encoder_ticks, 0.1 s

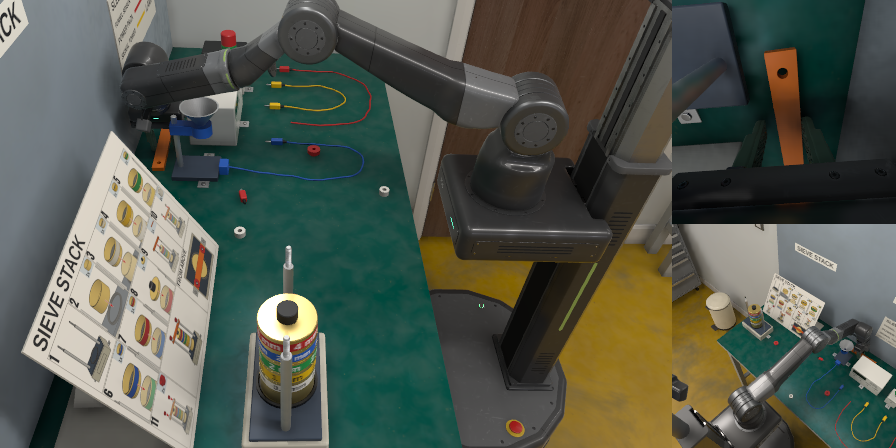R joints 7 80 28 -11 71 85, 798 -197 816, 1 -19 -98, 100 2 0, 39. Torso joints 476. Base. Camera 485 902 1602, -7 -73 -68, -100 3 6
2128,2956,2363,1917,2854,3018,39,476,0,0,2048

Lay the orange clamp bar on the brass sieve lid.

2128,2956,2367,1917,2852,3018,0,476,0,0,2048
